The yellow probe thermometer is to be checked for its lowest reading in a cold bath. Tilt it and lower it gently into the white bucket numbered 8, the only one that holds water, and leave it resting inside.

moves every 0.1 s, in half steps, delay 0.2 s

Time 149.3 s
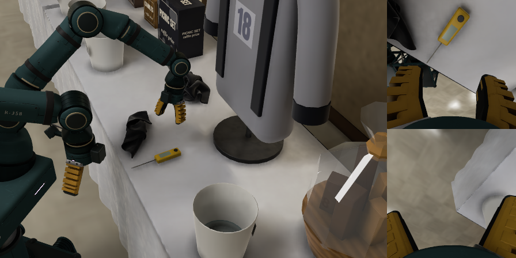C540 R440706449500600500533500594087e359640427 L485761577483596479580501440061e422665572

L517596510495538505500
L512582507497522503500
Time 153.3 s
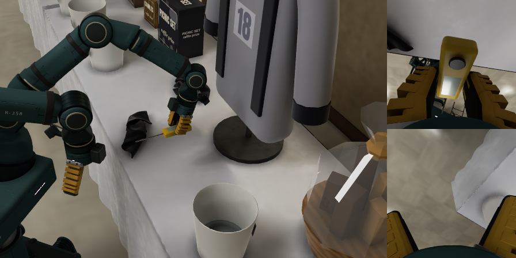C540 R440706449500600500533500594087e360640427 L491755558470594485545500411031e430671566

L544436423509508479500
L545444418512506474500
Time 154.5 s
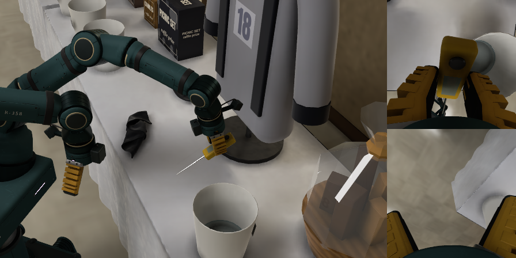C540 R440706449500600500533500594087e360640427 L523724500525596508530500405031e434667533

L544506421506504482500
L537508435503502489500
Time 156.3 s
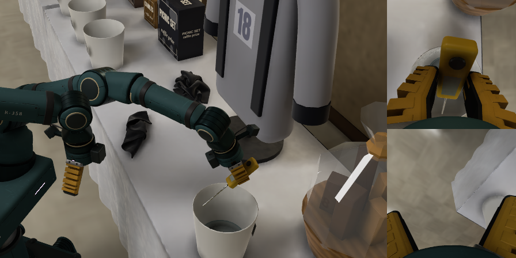C540 R440706449500600500533500594087e360640427 L536726477541591511526500404031e441683511

L500590498
L500588498
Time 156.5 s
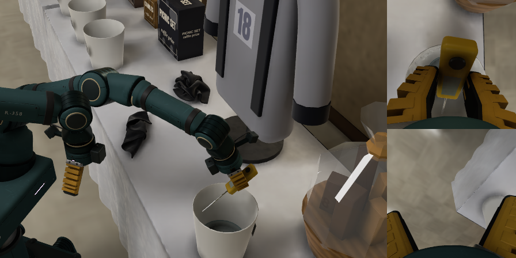C540 R440706449500600500533500594087e360640427 L536732476541591511526500404031e442684511

L498588500
L498580500501500498500
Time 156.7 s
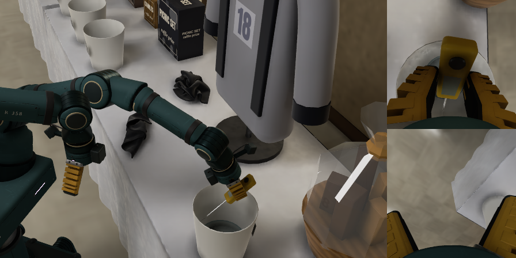C540 R440706449500600500533500594087e360640427 L536744476541591511526500404031e443686511

L500572500
L500564498
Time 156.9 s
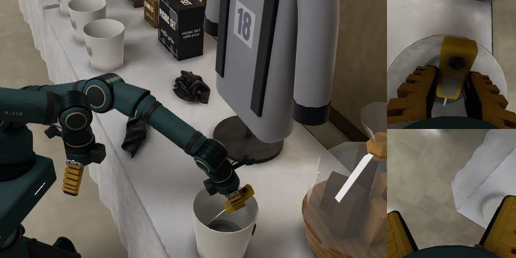C540 R440706449500600500533500594087e360640427 L536753476541591511526500404031e444689511

L500554500
L498548500
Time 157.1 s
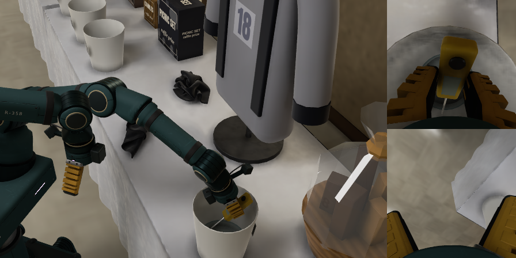C540 R440706449500600500533500594087e360640427 L536762476542590512527500404031e445692510

L500540500
L500532500
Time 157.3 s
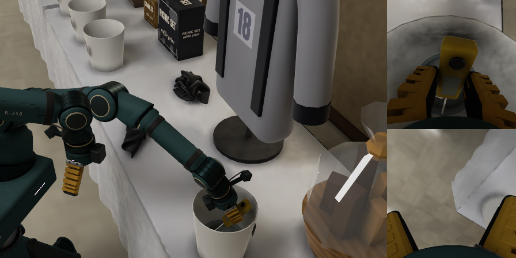C540 R440706449500600500533500594087e360640427 L536768476542590512527500404031e446695509

L500524500
L500516500
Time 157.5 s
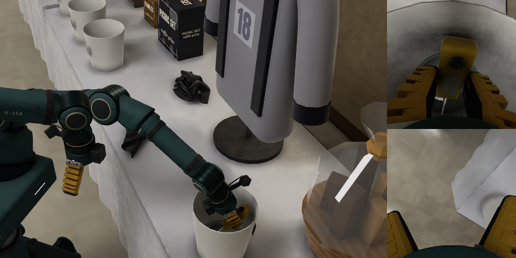C540 R440706449500600500533500594087e360640427 L535772476542590512527500404031e447698509

L500508500
hold
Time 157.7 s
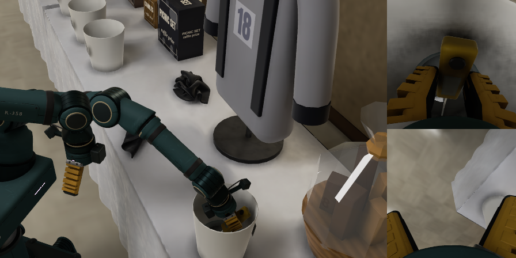C540 R440706449500600500533500594087e360640427 L536775476542590512526500404031e447699509

hold
L500500500500500500520
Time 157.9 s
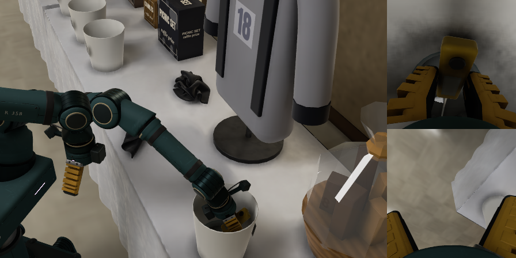C540 R440706449500600500533500594087e360640427 L536776476542590512526500404031e447700509

hold
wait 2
L500498500
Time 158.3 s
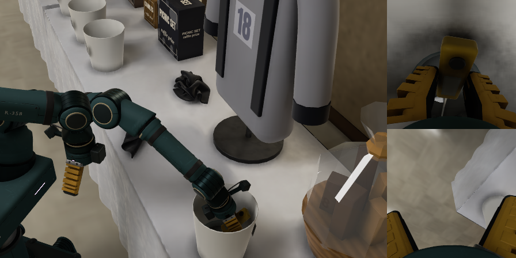C540 R440706449500600500533500594087e360640427 L536776476542590512526500404031e447700509

L500496500
L496488499
